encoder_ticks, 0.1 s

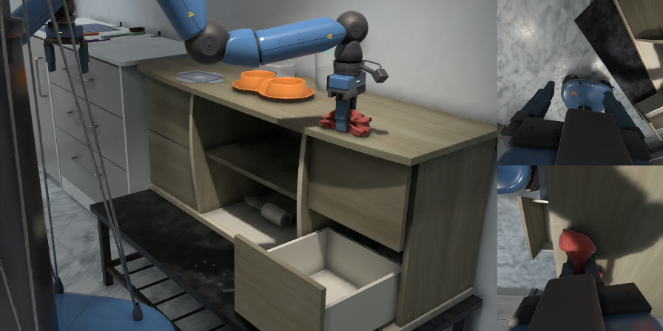R joints 69 22 79 0 -101 -135, 257 -669 467, 0 0 -100, 91 -41 0, 19. L joints -9 11 103 0 -114 9, 488 153 515, 0 0 -100, 0 -100 0, 94. Torso joints 675. Base. Camera -1096 -728 878, 91 19 -36, 21 -98 0
2829,2294,2948,2046,901,517,19,1949,2178,3217,2048,749,2147,94,675,0,0,2048

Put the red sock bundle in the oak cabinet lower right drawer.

2840,2273,3026,2050,863,507,18,1950,2177,3218,2048,749,2146,94,675,0,0,2048
